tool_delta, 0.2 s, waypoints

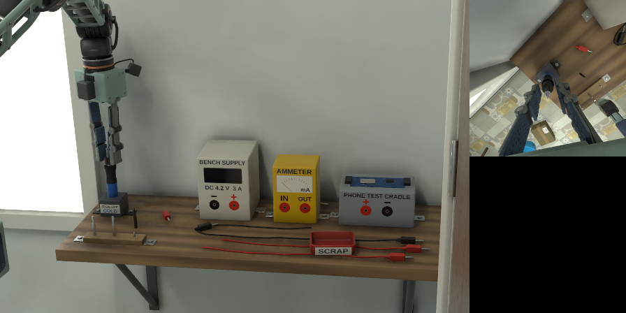R -290 523 1576, 1 100 1, 78 0 -63, 30. Base. Camera 664, -1 33 95, 100 4 0

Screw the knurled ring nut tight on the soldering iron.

R501501500500500479500 B500500500
